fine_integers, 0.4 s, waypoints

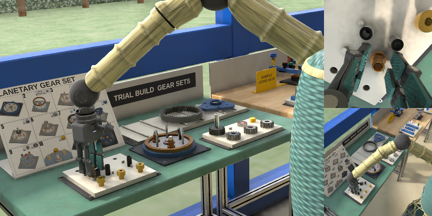R 787 162 50, 0 0 -100, -5 100 0, 35. Camera -224 1076 615, 59 -75 -28, -79 -61 -6
78724,16225,4975,-722,31387,-4,3548

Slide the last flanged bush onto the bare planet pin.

78745,16213,4927,-714,31375,-1,646
